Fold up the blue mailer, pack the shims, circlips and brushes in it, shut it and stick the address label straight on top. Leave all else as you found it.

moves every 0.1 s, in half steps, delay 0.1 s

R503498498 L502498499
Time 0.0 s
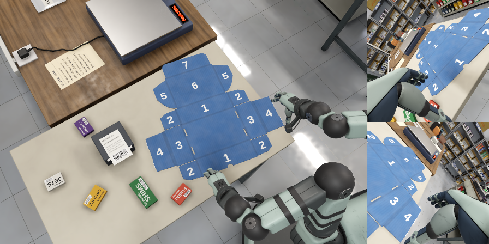C568 R589764369500600500460500592080t513490603i518589604m503590605r489590602e664706337 L531767303499600500540501408081t513510603i518411604m503411605r489410602e594696293

R503496498 L503494498
R503486501e498490501 L503486498e498488501
R503474501e498476501 L503474501e498474504
R504462499e498464501 L503462501e497464502
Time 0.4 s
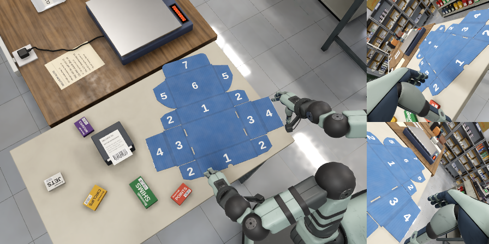C568 R589761370500600500460501592080t513490603i518589604m503590605r489590602e664704337 L531764303499600500540500408081t513510603i518411604m503411605r489410602e594693293

R503454498e499460498 L503454498e500460500
R503448498e498458497 L503448498e503458498
R503452498e499460498 L503452498e502458499
R502458499e498460501 L502456499e498460501
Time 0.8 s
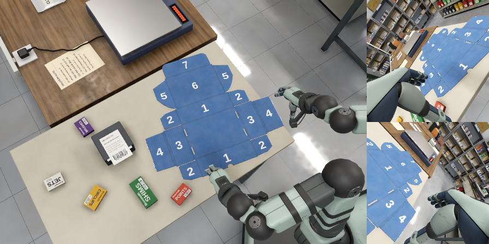C568 R589751369500600500460501592080t513490603i518589604m503590605r489590602e664694336 L531754303499600500540500408081t513510603i518411604m503411605r489410602e594684292

R503460501e498462501 L502458499e497460502
R503458501e498460501 L503458501e498460501
R503458498e498460501 L504458499e498460501
R503458498e498460501 L503458498e498460501
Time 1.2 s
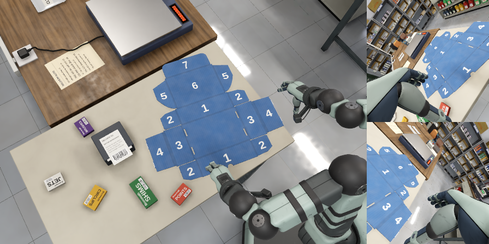C568 R589742370501600500460501592080t513490603i518589604m503590605r489590602e664685336 L531745303499600500540500408081t513510603i518411604m503411605r489410602e594675292

R503458498e498460501 L503458498e498460501
R503458501e498462501 L502460499e497460502
R503458501e498460501 L503458501e498460501
R503458498e498460501 L502458499e498460501
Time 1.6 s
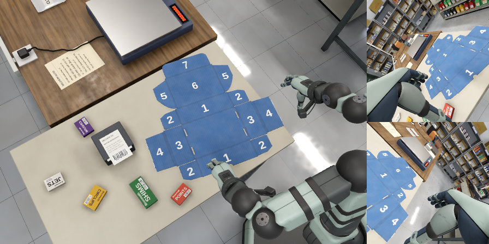C568 R589733370500600500460501592080t513490603i518589604m503590605r489590602e664676336 L531736303499600500540500408081t513510603i518411604m503411605r489410602e594666292

R503458498e498460501 L503458498e498460501
R503458498e498460501 L503458498e499460503
R503464498e498462504 L503462498e496462505
R504474499e497466507 L504472499e493466507
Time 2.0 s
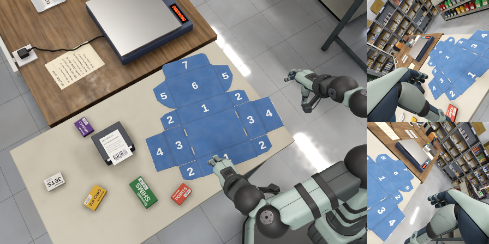C568 R589724369500600500460500592080t513490603i518589604m503590605r489590602e664667336 L531727303499600500540500408081t513510603i518411604m503411605r489410602e594657293

R503486501e498482504 L503486501e493480505
hold
L503498498
hold
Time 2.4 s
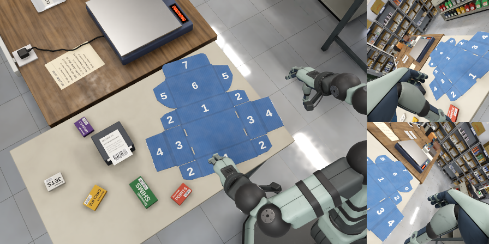C568 R589723370501600500460501592080t513490603i518589604m503590605r489590602e664665337 L531726303499600500540500408081t513510603i518411604m503411605r489410602e593654293

hold
hold
B500502500
B500509499
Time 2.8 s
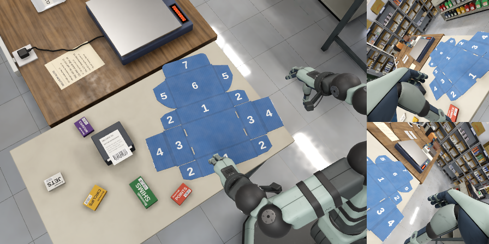C568 R589723369500600500460500592080t513490603i518589604m503590605r489590602e664665337 L531725303499600500540500408081t513510603i518411604m503411605r489410602e593654293

B501517498
B502526496
B502534496
B502541495
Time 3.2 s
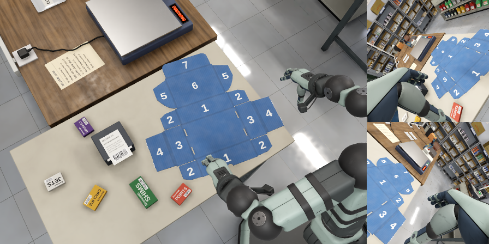C568 R581722367500600500461501592080t513490603i518589604m503590605r489590602e654665333 L522725301499600500539500408081t513510603i518411604m503411605r489410602e584654290

B503546494
B503551494
B503555494
B504557493
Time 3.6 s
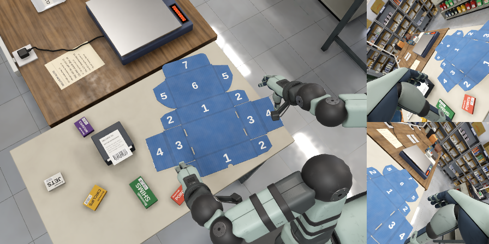C568 R561723361500600500463501593080t513490603i518589604m503590605r489590602e635665326 L501725296499600500537500407081t513510603i518411604m503411605r489410602e563654284

B504558492
B503559492
B503558493
B503554494
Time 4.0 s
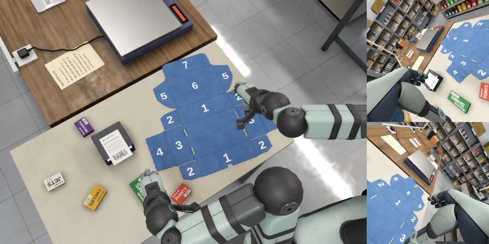C568 R539723354501600500465501594080t513490603i518589604m503590605r489590602e612665317 L477726291499600500535500406081t513510603i518411604m503411605r489410602e539654277

B503550494
B503546494
B503540495
B502533496
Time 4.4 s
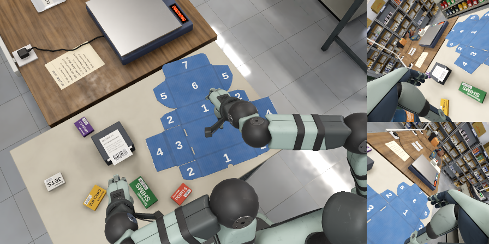C568 R521722349501600500467501594080t513490603i518589604m503590605r489590602e594665312 L458726287499600500534500406081t513510603i518411604m503411605r489410602e521654273

B501525497
B501517498
B501508499
hold
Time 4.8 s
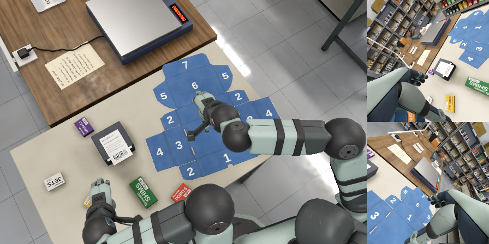C568 R514722347501600500467500594080t513490603i518589604m503590605r489590602e587665309 L451726285500600500533500406081t513510603i518411604m503411605r489410602e514654271

hold
hold
hold
hold
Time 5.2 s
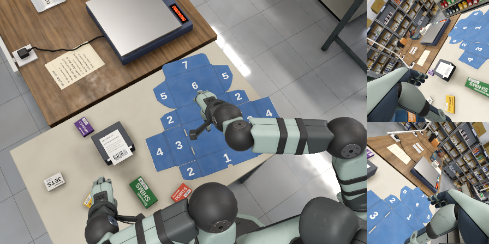C568 R515722348500600500467501594080t513490603i518589604m503590605r489590602e587665309 L452725286499600500533500406081t513510603i518411604m503411605r489410602e513654271

hold
hold
hold
E497501
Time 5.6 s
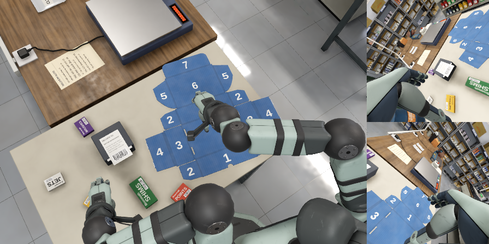C568 R514723347501600500467501594080t513490603i518589604m503590605r489590602e587665309 L451726286499600500533500406081t513510603i518411604m503411605r489410602e513654271

E479505
E453511
E432516
E430517
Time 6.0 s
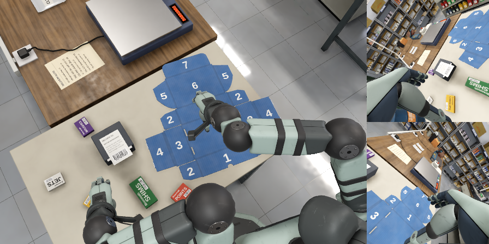C568 R514723347501600500467501594080t513490603i518589604m503590605r489590602e586665309 L451726285499600500533500406081t513510603i518411604m503411605r489410602e513654271

E449512
hold
hold
hold
